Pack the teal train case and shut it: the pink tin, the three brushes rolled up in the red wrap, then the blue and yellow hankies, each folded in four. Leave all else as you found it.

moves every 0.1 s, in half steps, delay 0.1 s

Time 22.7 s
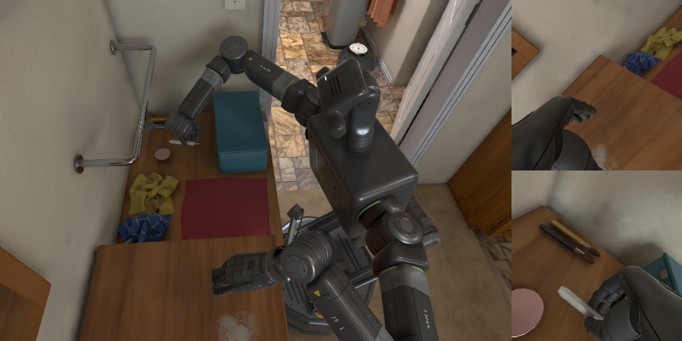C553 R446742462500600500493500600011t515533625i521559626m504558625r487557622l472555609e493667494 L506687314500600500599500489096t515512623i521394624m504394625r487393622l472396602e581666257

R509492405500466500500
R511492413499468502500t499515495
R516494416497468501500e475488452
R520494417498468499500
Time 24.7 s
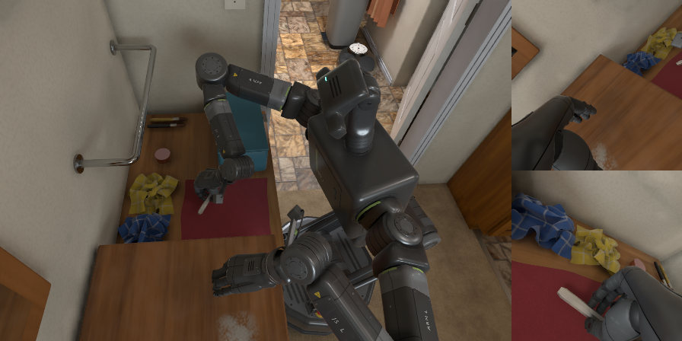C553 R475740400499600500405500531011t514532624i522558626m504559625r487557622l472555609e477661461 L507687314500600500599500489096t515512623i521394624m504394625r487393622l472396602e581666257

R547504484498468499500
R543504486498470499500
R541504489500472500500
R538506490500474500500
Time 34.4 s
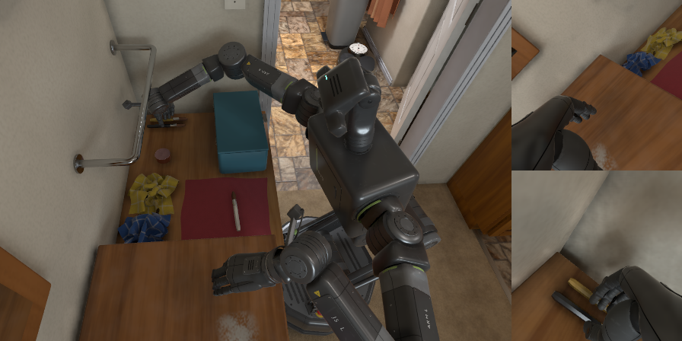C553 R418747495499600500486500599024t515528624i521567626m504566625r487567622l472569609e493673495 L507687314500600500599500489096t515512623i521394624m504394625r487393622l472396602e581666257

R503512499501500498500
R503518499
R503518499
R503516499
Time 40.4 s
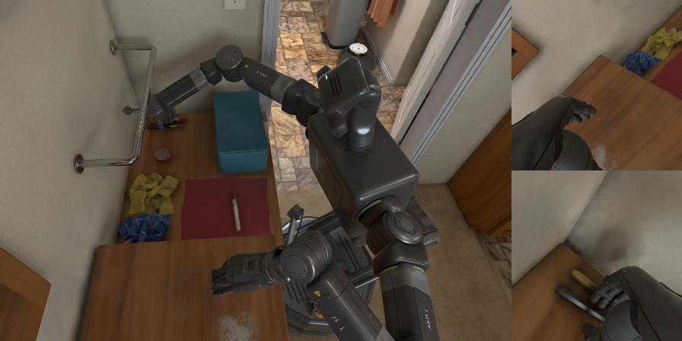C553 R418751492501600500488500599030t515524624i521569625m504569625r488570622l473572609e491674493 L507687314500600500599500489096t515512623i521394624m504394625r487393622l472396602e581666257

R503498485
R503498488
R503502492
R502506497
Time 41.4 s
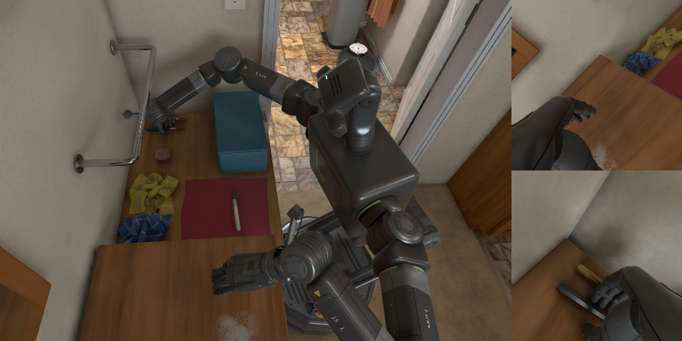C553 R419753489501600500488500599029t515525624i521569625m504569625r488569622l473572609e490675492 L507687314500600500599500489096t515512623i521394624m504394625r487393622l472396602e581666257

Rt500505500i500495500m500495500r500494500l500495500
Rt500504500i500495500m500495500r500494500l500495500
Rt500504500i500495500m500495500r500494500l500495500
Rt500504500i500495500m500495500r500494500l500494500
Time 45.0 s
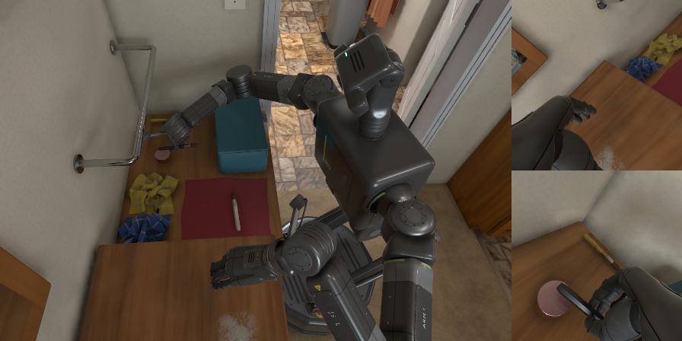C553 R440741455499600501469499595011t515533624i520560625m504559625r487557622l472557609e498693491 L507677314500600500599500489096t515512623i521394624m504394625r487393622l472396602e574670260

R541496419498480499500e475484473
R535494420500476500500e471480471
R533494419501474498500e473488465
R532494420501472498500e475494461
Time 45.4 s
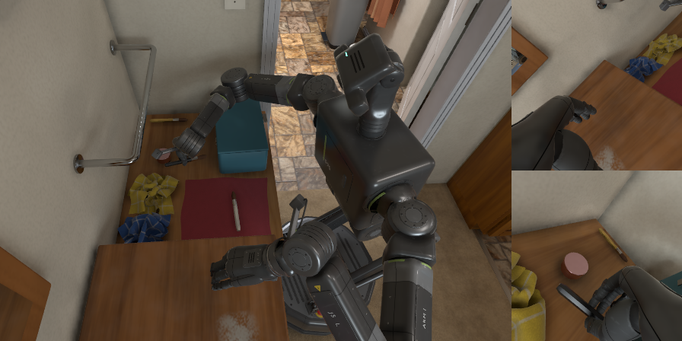C553 R448741438499600500455499589011t515533624i520560625m504559625r487557622l472557609e494691486 L507677314500600500599500489096t515512623i521394624m504394625r487393622l472396602e574670260

R532494420498470499500e475492461
R533496426498468499500e475482466
R532496432500468500500e475470466
R533496440500468500500e477468470
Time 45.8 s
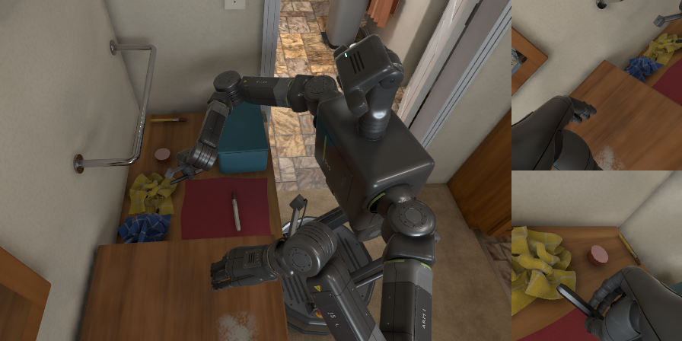C553 R455740422499600500437499578011t515533624i520560625m504559625r487557622l472557609e489689478 L507677314500600500599500489096t515512623i521394624m504394625r487393622l472396602e574670260

R533496448498468499500e482470476
R536498457498468499500e486474481
R536498464500468500500e488472485
R540502469500468500500e491482489
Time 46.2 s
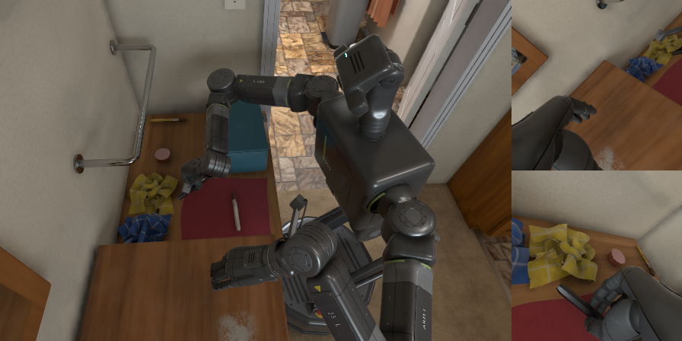C553 R461740410499600500421499561011t515533624i520560625m504559625r487557622l472557609e485683473 L507677314500600500599500489096t515512623i521394624m504394625r487393622l472396602e574670260

R540500469499466497500
R542502470499464497500
R542502473499462497500
R543506476499464497500
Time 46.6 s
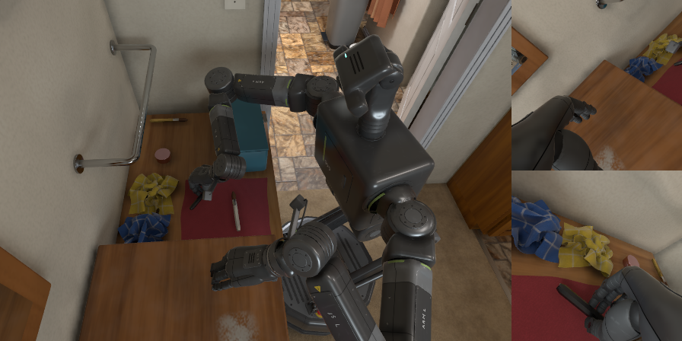C553 R470740404500600500409500540011t515533624i520560625m504559625r487557622l472557609e484681471 L507677314500600500599500489096t515512623i521394624m504394625r487393622l472396602e574670259

R543506479499464497500
R545506480499464497500e500498500
R544506482499466497500e500496500
R545506484498470496500e501500498
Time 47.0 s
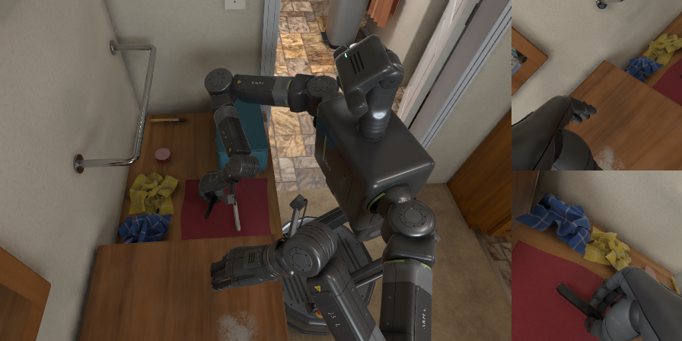C553 R479742399502600501401502515011t515533624i520560625m504559625r487557622l472557609e484681470 L507677314500600500599500489096t515512623i521394624m504394625r487393622l472396602e574670259

R545506487498474496500
R544508492499476497500
R546508493499480497500
R548508497499484497500
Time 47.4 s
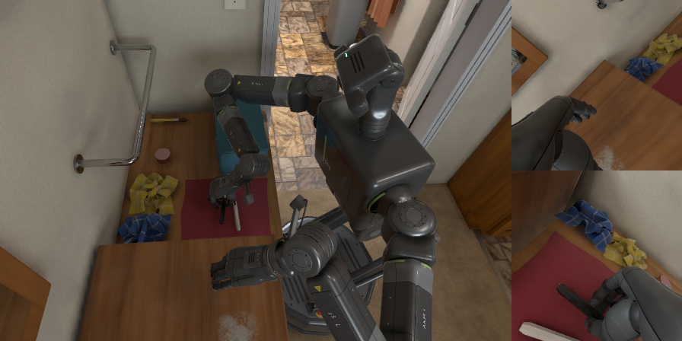C553 R488744396504600501400504495011t515533624i520560625m504559625r487557622l472557609e484682470 L507677314500600500599500489096t515512623i521394624m504394625r487393622l472396602e574670260

R553508497499488497500
R553508500501490496500e498512482
R555510501501490496500e497514479
R545510502501492496500e500516483
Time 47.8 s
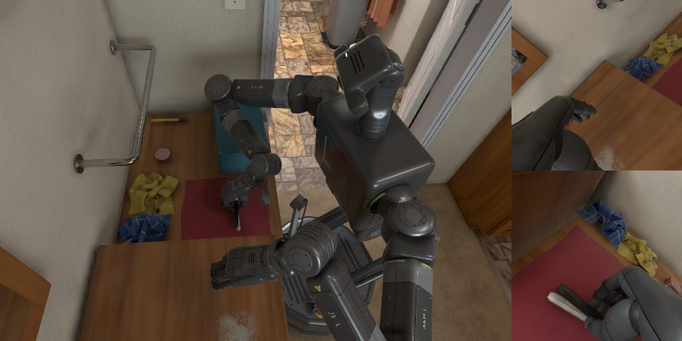C553 R498746395506600501401506485011t515533624i520560625m504559625r487557622l472557609e484685467 L507677314500600500599500489096t515512623i521394624m504394625r487393622l472396602e574670260

R533512501e502518487
R519514501500498500500e502514489
R509516501501498503500
R503514502499500504500
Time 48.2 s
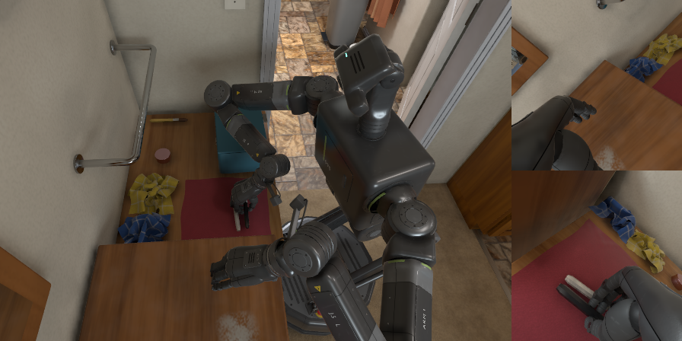C553 R506749395508600502402508481011t515533624i520560625m504559625r487557622l472557609e484688464 L507677314500600500599500489096t515512623i521394624m504394625r487393622l472396602e574670260

R502512501499500504500
R502508501498500503500
hold
hold
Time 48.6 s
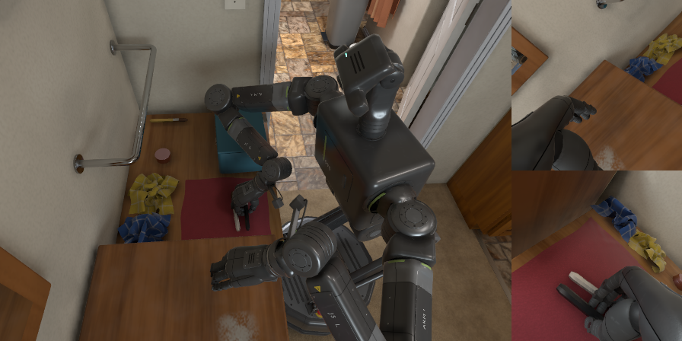C553 R506751395505600501402505481011t515533624i520560625m504559625r487557622l472557609e484691463 L507677314500600500599500489096t515512623i521394624m504394625r487393622l472396602e574670260

hold
hold
R501498503
R499498504
hold
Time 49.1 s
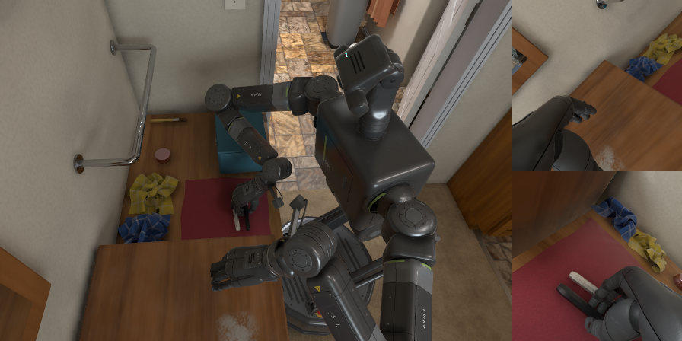C553 R506752395505600501402505481011t515533624i520560625m504559625r487557622l472557609e484691464 L507677314500600500599500489096t515512623i521394624m504394625r487393622l472396602e574670260

hold
hold
R502500501t499508497i500495498m500498499r500499500
Rt500501500i500499500m500499500r500499500
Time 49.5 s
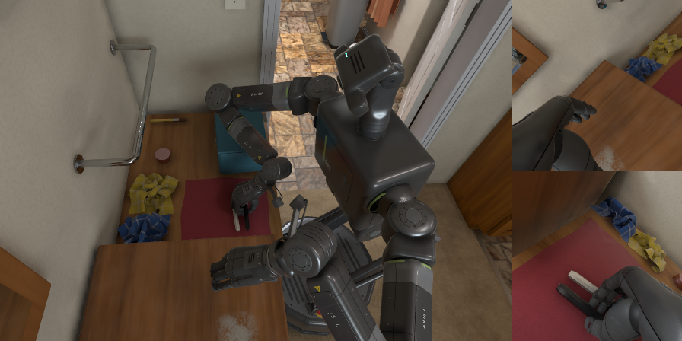C553 R505752395505600501402505481011t515533624i520560625m504559625r487557622l472557609e484690464 L507677314500600500599500489096t515512623i521394624m504394625r487393622l472396602e574670260

Rt500499500i500501500m500501500r500501500l500501500
Rt500499500i500502500m500502500r500502500l500502500
Rt500499500i500502500m500503500r500503500l500503500
Rt500498500i500503500m500503500r500503500l500503500
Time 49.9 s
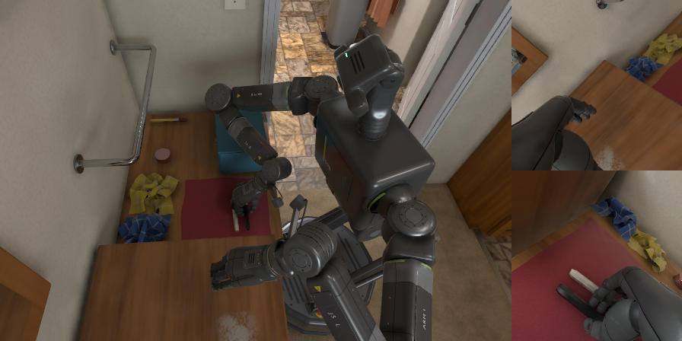C553 R505752395505600501402505481015t515531624i520562625m504560625r487559622l472558609e484691464 L507677314500600500599500489096t515512623i521394624m504394625r487393622l472396602e574670260

Rt500497500i500503500m500503500r500503500l500503500
hold
hold
Rl500501500
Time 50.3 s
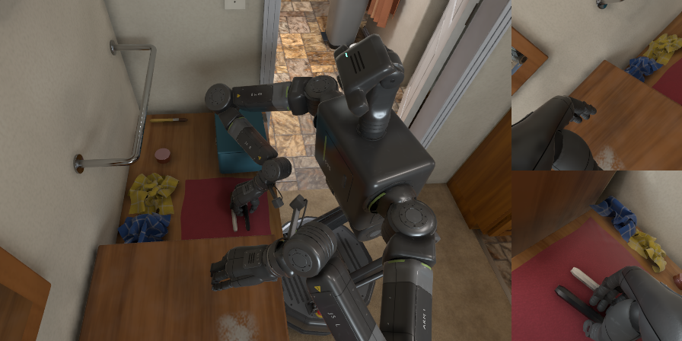C553 R505752395505600501402505481021t515528624i520565625m504564625r487562622l472561610e484691464 L507677314500600500599500489096t515512623i521394624m504394625r487393622l472396602e574670260

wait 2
R499486502501500496500
R497474501502502489500
R497466501502502487500m500501500r500504500l500504500
R497466501502502487500l500506500
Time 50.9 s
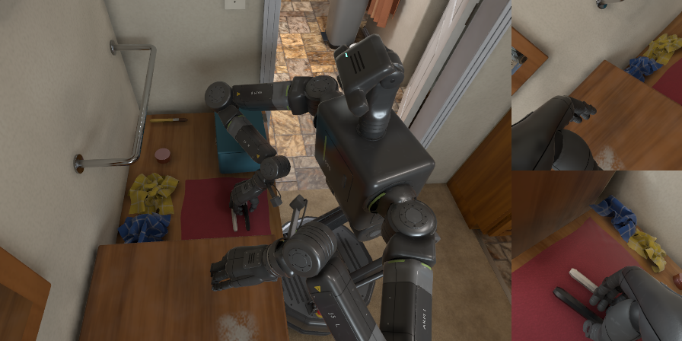C553 R505749395508600502402508482021t515528624i520565625m504564625r487562622l472562610e484689465 L507677314500600500599500489096t515512623i521394624m504394625r487393622l472396602e574670260

R499476502501502491500
hold
Rm500501501
hold
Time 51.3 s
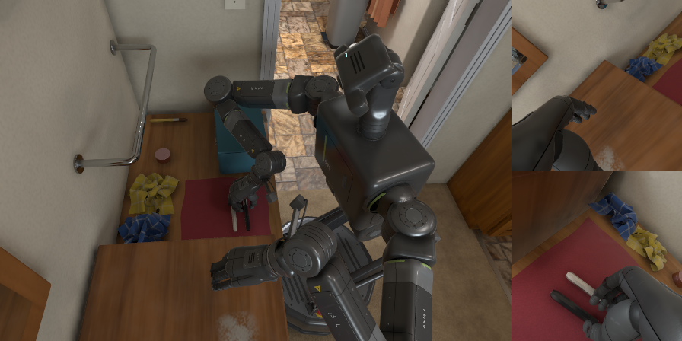C553 R505745395515599503403515483022t515528624i520565625m504565625r487566622l472568610e484686467 L507677314500600500599500489096t515512623i521394624m504394625r487393622l472396602e574670260

hold
R486494507501508503500t500497500i501504500m500503500r501503500l500503500
R472492512501516506500e499486509
R460488516501522506500t500497500
R456486518500526507500i500501500
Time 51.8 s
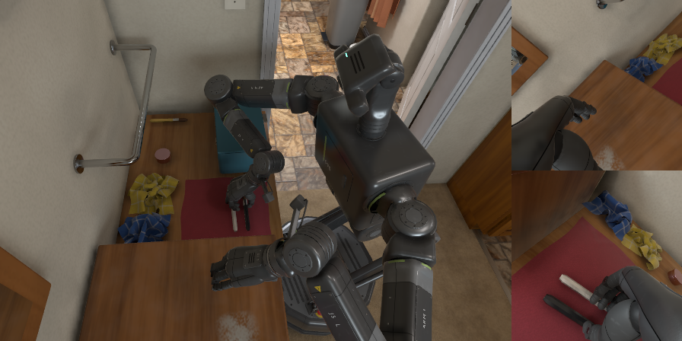C553 R502744396513599502402513489027t515526624i521568625m504568625r488568622l472570610e484685467 L507677314500600500599500489096t515512623i521394624m504394625r487393622l472396602e574670260

R450484520500530510500
R447484522500532510500
R444484522500532510500
R443484527500534510500
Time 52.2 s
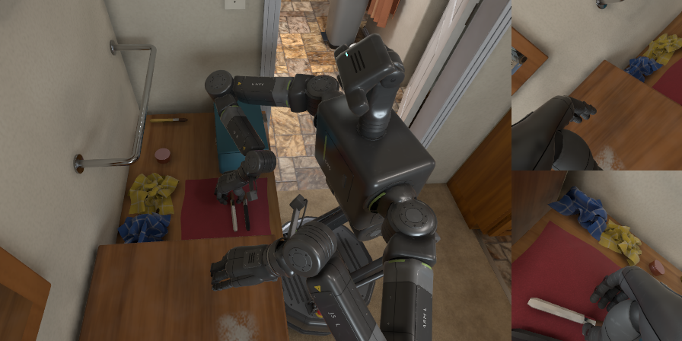C553 R492742400508600500401508509029t515525624i521569625m504568625r488569622l472571610e484683470 L507677314500600500599500489096t515512623i521394624m504394625r487393622l472396602e574670260

R445486528502534508500
R445488528502534508500e499488509
R448490530501532506500
R451492532502530504500
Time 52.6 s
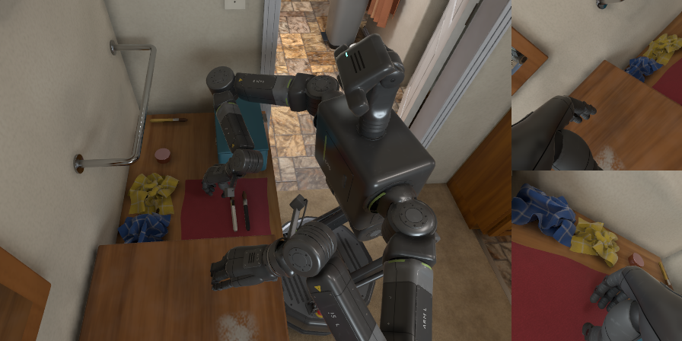C553 R479739405502600500406502533029t515525624i521569625m504568625r488569622l472571610e485681473 L507677314500600500599500489096t515512623i521394624m504394625r487393622l472396602e574670260

R455494537501530503500
R460498538499530502500
R462500545500532500500
R462500549502532501500
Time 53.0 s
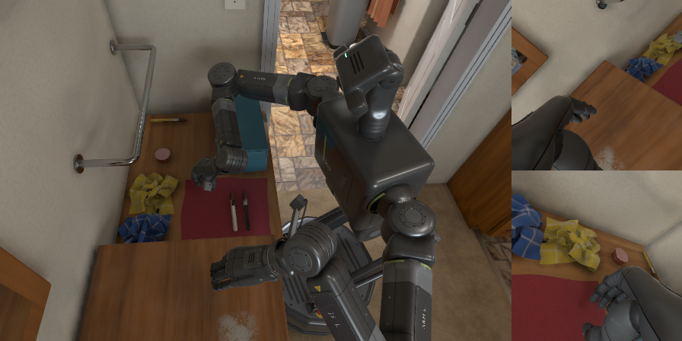C553 R470738412500600500415500553029t515525624i521569625m504568625r488569622l472571610e486680477 L507677314500600500599500489096t515512623i521394624m504394625r487393622l472396602e574670259

R463500555502534501500e511492527
R465500556500534500500e511490527
R466500561500534500500e514492529
R466500564500532500500e516496530
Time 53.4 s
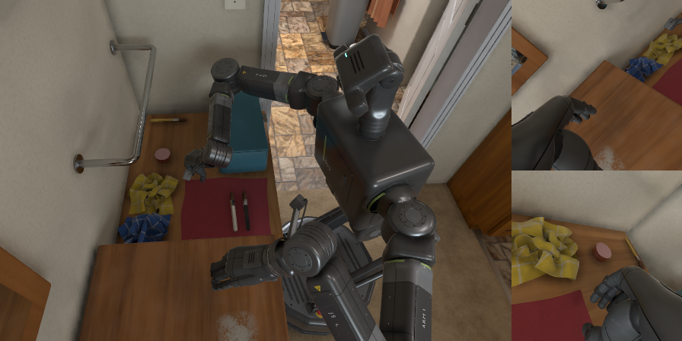C553 R462739423500600500430500571029t515525624i521569625m504568625r488569622l472571610e488679482 L507677314500600500599500489096t515512623i521394624m504394625r487393622l472396602e574670260

R467500567499532502500e517494531
R466502568502530501500
R466500568502528501500
R464502570500524500500
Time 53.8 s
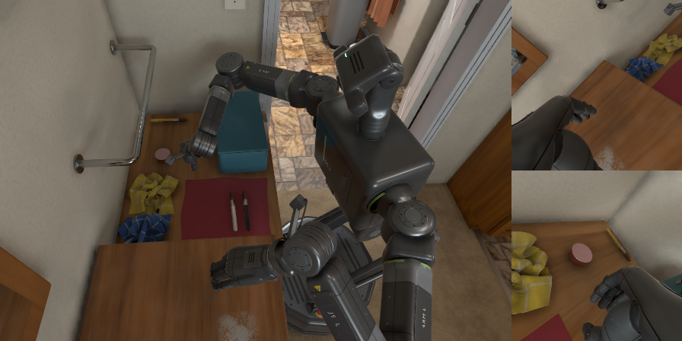C553 R454739437500600500448500585029t515525624i521569625m504568625r488569622l472571610e492678488 L507677314500600500599500489096t515512623i521394624m504394625r487393622l472396602e574670260

R463502572500522500500
R463502572500520500500
R459502574501516503500
R457504577501514503500e515488520
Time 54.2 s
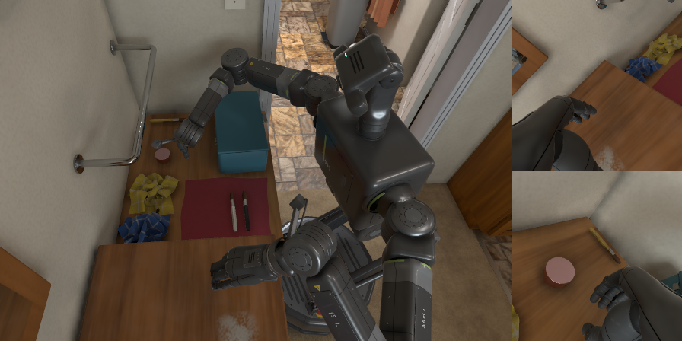C553 R446740451501600500463500593029t515525624i521569625m504568625r488569622l472571610e495677494 L507677314500600500599500489096t515512623i521394624m504394625r487393622l472396602e574670260

R454506585500514500500
R451508593500514500500
R451512597502512501500
R449512596501510503500
